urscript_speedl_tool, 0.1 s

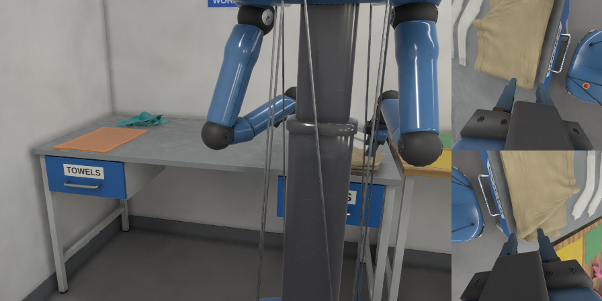R 516 430 1415, -4 85 53, 23 -51 83, 43. L 299 431 1473, 30 85 43, -22 50 -84, 43. Base. Camera 1319, 0 30 96, 100 0 0

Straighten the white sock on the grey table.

speedl(in_tool([-0.011, 0.047, -0.029, 0.14, 0.00, 0.02]), a=5) # right
rq_move(137) # right
speedl(in_tool([-0.011, -0.048, -0.030, -0.14, -0.03, -0.01]), a=5) # left
rq_move(137) # left
set_base([0.000, 0.000, 0.00])
